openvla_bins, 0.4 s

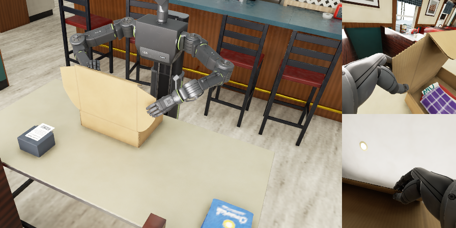R -355 -210 1434, 24 43 -87, 6 -90 -43, 5, tips 10 28 104, 18 43 104, 3 49 107, -12 53 105, -22 53 94. L -83 -31 1343, -61 27 74, 63 -40 66, 40, tips 13 -13 104, 18 -66 105, 3 -66 105, -10 -66 102, -23 -68 92. Base. Camera 1031, 9 -81 -58

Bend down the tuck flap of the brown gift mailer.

131 114 126 150 129 135 134 130 115 128 129 151 127 129 146 126 129 142 126 128 139 127 128 128 128 128 128 128 127 128 128 128 128 128 128 128 128 128 128 128 128 128 128 128 128 128 128
